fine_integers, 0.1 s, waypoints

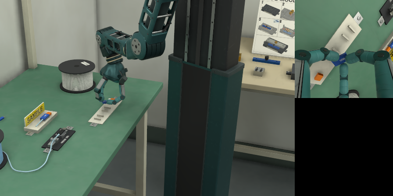R 39 -332 843, 42 -11 -90, 48 -82 32, 17, tips 0 -19 136, 11 6 133, -15 9 136. Base. Camera 1117 745 1618, -70 -56 -45, -63 77 2
3907,-33178,84274,27383,8175,5536,1667,0,-1939,13628,1096,633,13343,-1547,893,13601,0,0,0

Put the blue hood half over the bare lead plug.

8459,-32632,84499,27429,-1259,2907,229,0,-1549,13395,1062,644,13325,-1065,604,13299,2,1,-6
